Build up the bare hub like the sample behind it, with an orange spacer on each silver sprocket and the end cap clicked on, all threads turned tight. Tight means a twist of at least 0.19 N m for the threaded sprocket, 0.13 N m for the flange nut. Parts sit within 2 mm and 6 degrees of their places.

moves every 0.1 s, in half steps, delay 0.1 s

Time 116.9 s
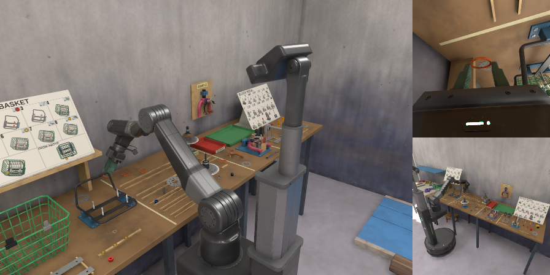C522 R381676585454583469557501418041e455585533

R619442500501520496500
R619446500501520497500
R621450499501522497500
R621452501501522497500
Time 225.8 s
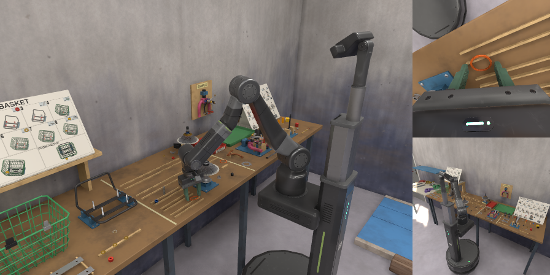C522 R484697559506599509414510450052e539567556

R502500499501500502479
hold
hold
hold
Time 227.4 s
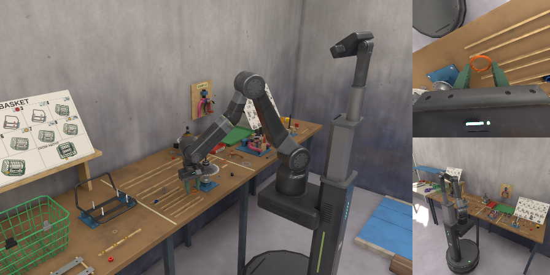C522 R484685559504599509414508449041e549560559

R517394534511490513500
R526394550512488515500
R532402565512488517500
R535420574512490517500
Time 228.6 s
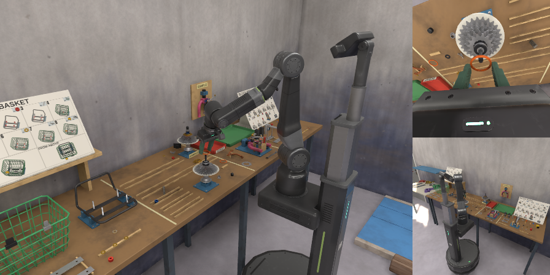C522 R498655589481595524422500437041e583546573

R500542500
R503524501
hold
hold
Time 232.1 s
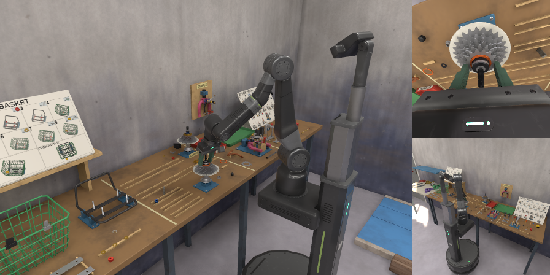C522 R497665589480595525422500437050e578547572

R504424501
R512438510500502500500
R528468530498504501500
R549498555497506499520
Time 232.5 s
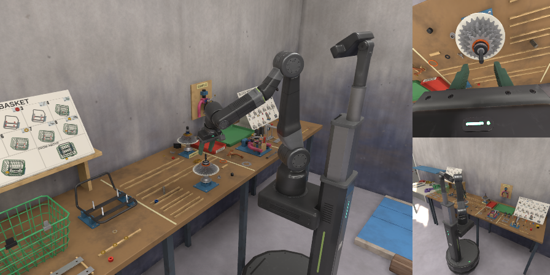C522 R499651590480595525422500438050e589545575

R573520578495512498500
R585532589493516498500
R590540591493520498500
R589546589492522496500
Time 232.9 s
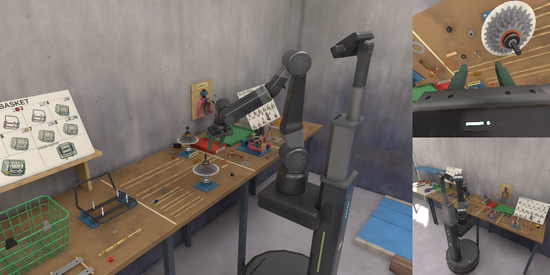C522 R515656607483596522416498446070e597544578

R589550587492524494500
R588554585494524496500
R588558585494524496500
R587562582494524496500
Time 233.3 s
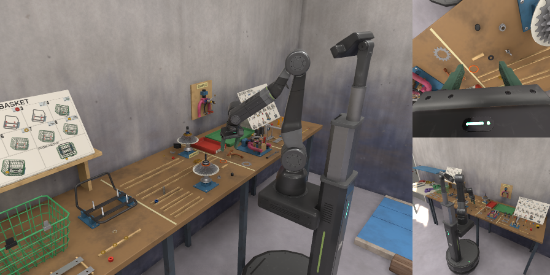C522 R534667626489598518408497461070e594545581

R583566578494522496500
R574566571496518495500
R561564559498514494500
R545558543499510496500
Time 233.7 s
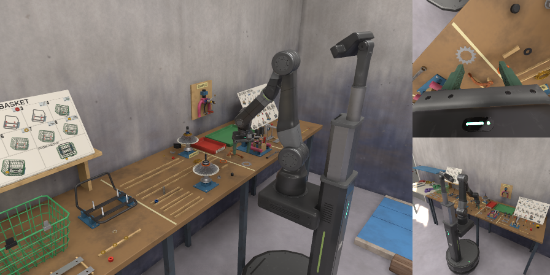C522 R551681642495599515403499476070e582547593

R529552528
R515538514
R508518504
hold
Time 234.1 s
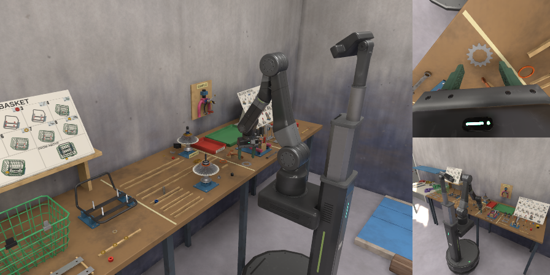C522 R557691647496599514402500479070e576550602

hold
hold
R500512500500516500500
R500526500500528500500
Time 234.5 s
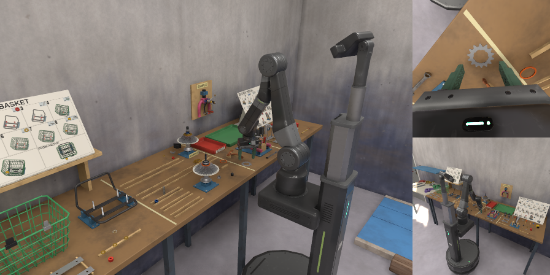C522 R557691647497599515402500480070e575551603

R501532502500522500500
R502528499500512500500
R504520499
R501512497
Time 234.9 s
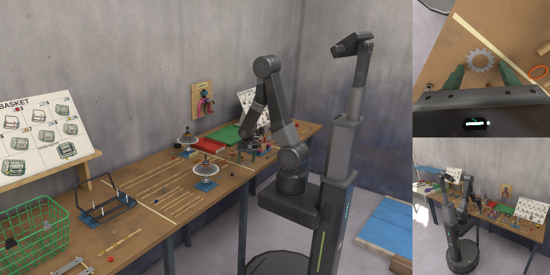C522 R557698648499599515400500494070e569554608

hold
R500502500500500500481
hold
hold
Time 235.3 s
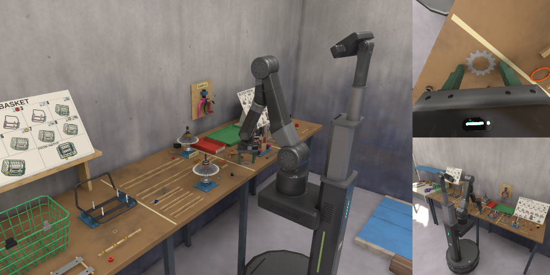C522 R557698648499599515400500494070e568554608

hold
R500502500
hold
hold
R500502500500500500490
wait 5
R500496500
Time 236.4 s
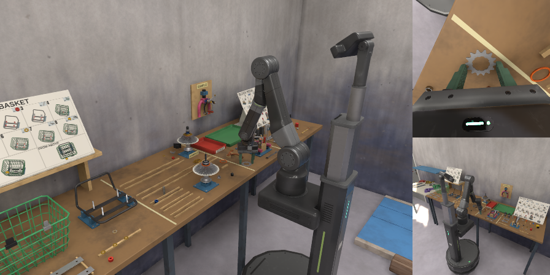C522 R557698648499599515400500494058e568554608

R499486498
R493470492
R486454484
R472444470500498500500
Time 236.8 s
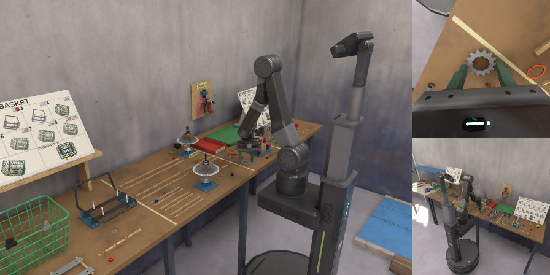C522 R555692646499599515400500494058e573551602

R458438453500496500500
R442432440500494500500
R432428429498492501500
R424430423498492501500
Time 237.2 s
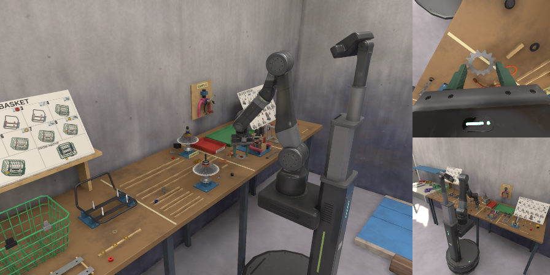C522 R544678634499599515401500490058e584546587

R420434420498490501500
R418438419498490501500
R418440419498490501500
R417442417498490501500
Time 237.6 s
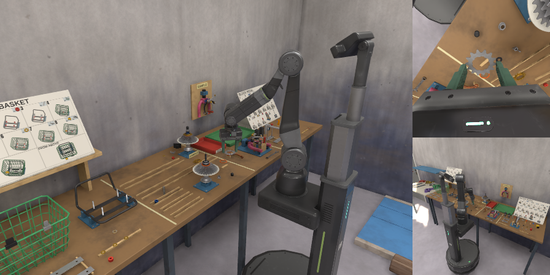C522 R526664616498599515401500483058e591545579

R415446418498490501500
R417450422498492501500
R422458424498494501500
R431468433498494501500
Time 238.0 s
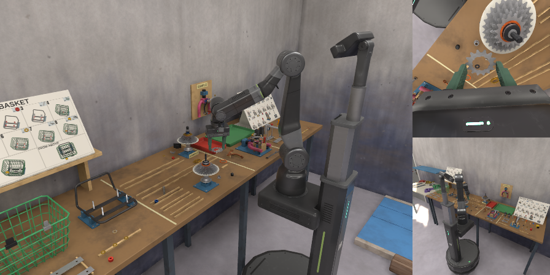C522 R508653599497599514403500477058e587545577

R442478446
R459494464
R475512477
R488530490
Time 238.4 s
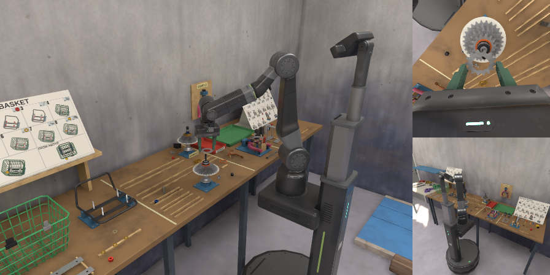C522 R499651589497599514403500476058e580547575

R497544497
R503550501
R503544501
R503526501
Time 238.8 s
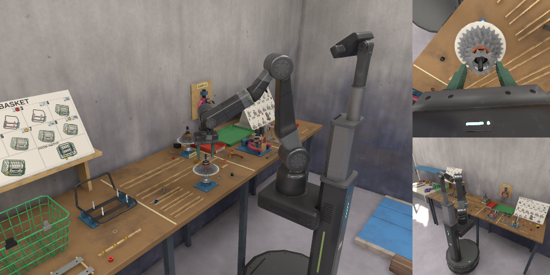C522 R498661589497599514403500476058e574548574

hold
R503500501
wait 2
R503502501503500501500
R503508501
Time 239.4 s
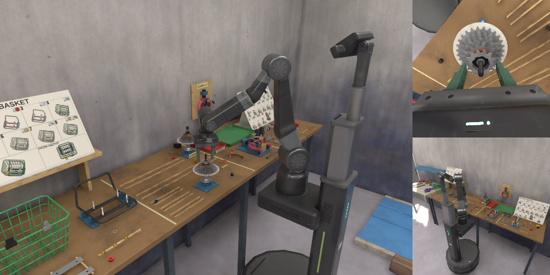C522 R498662589496599514403500476058e573548574

R502510499
R500510500
R501508502
R503508501
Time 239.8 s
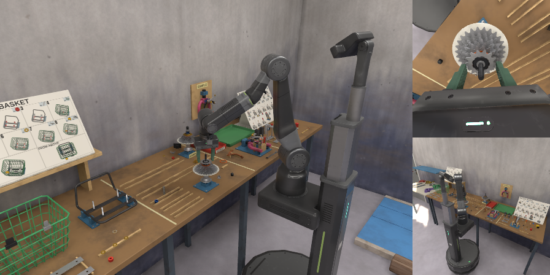C522 R498665589496599515403500475058e572549573

R502510499
R500510500
hold
hold
